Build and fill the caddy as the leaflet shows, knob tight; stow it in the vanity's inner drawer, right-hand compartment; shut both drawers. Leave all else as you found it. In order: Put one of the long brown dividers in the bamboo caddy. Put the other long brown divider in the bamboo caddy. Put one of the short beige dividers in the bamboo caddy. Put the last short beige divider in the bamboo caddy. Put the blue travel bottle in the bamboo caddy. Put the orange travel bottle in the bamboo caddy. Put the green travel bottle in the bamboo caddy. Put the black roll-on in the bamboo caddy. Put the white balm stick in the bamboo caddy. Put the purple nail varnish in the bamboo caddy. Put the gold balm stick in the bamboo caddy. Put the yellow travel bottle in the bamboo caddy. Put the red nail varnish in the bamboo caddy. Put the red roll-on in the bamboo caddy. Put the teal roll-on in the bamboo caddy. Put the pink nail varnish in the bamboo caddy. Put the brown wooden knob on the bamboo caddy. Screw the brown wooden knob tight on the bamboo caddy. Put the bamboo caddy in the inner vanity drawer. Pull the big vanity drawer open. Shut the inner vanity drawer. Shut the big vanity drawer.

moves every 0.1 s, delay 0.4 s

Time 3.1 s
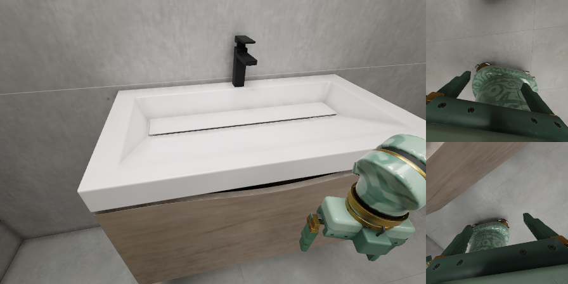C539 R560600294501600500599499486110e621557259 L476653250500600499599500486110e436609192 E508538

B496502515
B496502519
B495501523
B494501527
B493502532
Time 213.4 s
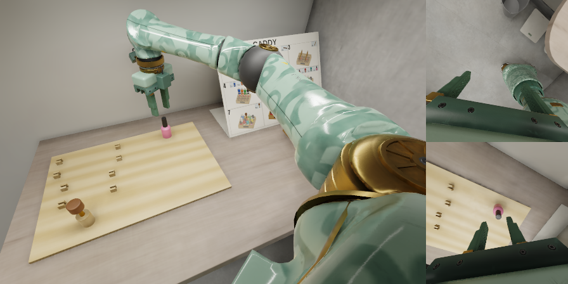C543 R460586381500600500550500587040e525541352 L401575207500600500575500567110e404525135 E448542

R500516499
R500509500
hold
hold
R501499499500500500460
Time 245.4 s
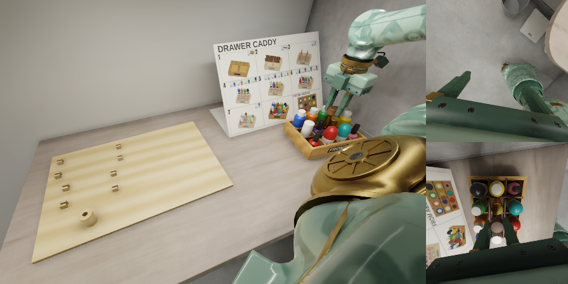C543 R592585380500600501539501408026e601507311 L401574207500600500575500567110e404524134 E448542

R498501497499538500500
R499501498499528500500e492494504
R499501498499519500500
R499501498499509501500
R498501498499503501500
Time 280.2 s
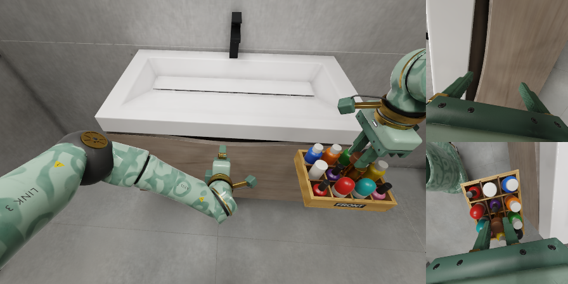C551 R583596318502600500506500600026e629550264 L507640346507549587497587452100e446569299 E500550

L501510513507500499500e504519490
R500496499 L501514518509500499500e510521488
L501514520509500499500e513521487
L502511519507500499500e511518488
L501509518504500500500e511512491
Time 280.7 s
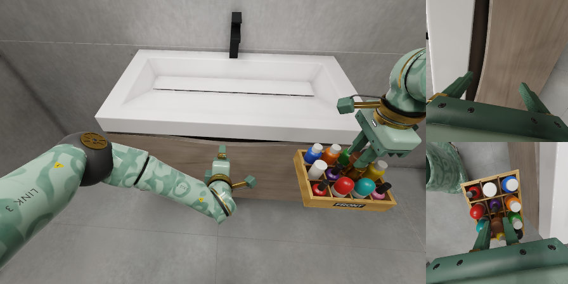C551 R583596318502600500506500600026e629550264 L507641347506547588497588453110e446571298 E500550

L501508518502500500500e511509492
L501507517e509508492
L501507512497500500500
L500507507494500500500
L500506502494501500500
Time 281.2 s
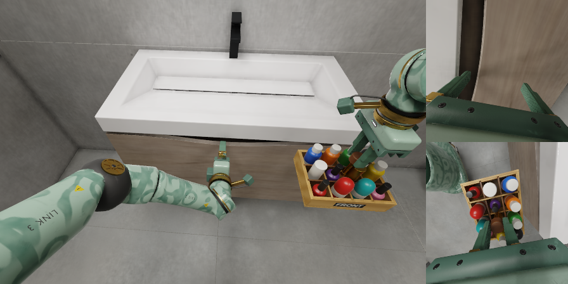C551 R583596318502600500506500600026e629550264 L508648358506535593498594465110e452580292 E500550

L499506496495501500500
L498506488491500501500
L498507479486499501500
L497507469482500501500
L497507459480500500491
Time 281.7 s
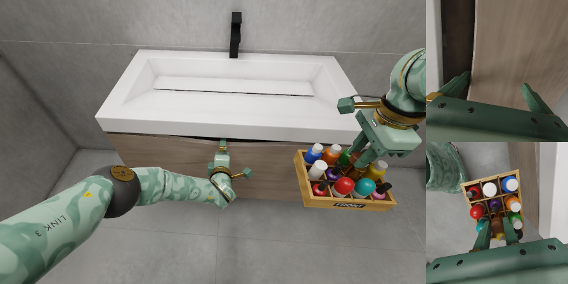C551 R583596318502600500506500600026e629550264 L508652364507540591497592460110e455582291 E500550

L496505454479500500500e480489509
L496504451478500501482e483488508
L495502450476500501500e484488507
L495503447475500501477e485490505
L495499450476500502500e487490505
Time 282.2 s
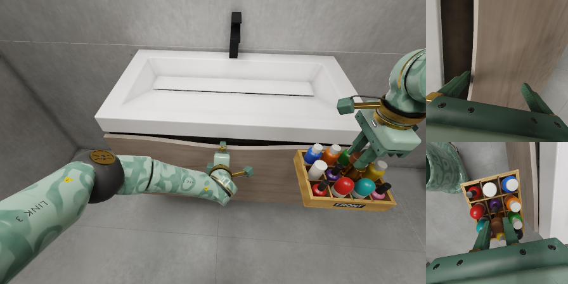C551 R583596318502600500506500600026e629550264 L507650355506559581495581442107e447576295 E500550

L494501449475499502486e490492504
L495495454477499501500e492490504
L495494455479500501489
L496493457480500502500
L496495455480500502494
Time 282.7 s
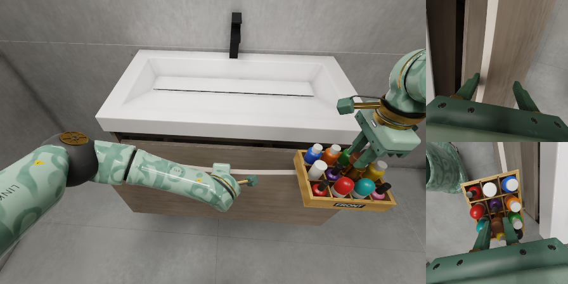C551 R583596318502600500506500600026e629550264 L506647331504583555493555417071e439569299 E500550

L496495456481500502500
L496496456483500501497
L496497458490500501500
L496498460
L497499466499500500500
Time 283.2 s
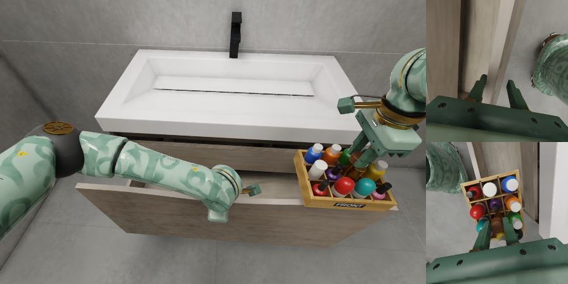C551 R583596318502600500506500600026e629550264 L504644308502598520493520402045e435565300 E500550

L498498474499500500503
L499490488
L500481501501500500515
L500476515506500499500
L501476526512500499500
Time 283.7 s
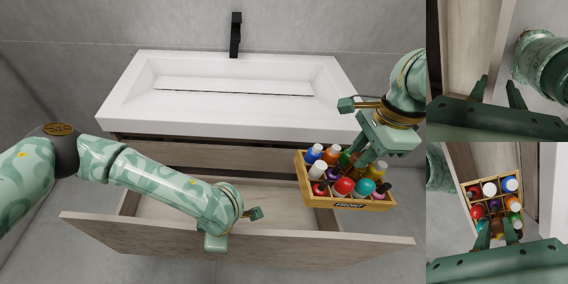C551 R583596318502600500506500600026e629550264 L502643287500600504493504400042e435566300 E500550

L502483532516500499500
L502492536518500499520
L500500540519500498500
L498507543519500498500
L496513547519500498500
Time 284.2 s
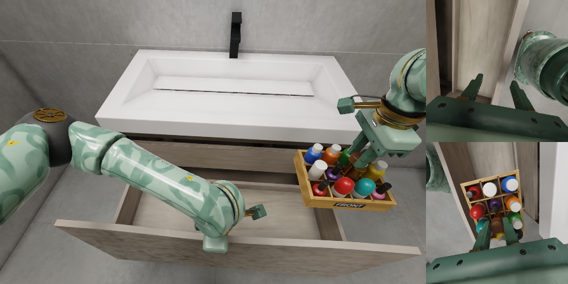C551 R583596318502600500506500600026e629550264 L503634290501599512493512401060e435559303 E500550

L495516549519500499500
L494517549520500498500
L494518548520500498500
L494517549520500498500e504515495
L495517548519501498500e508514495
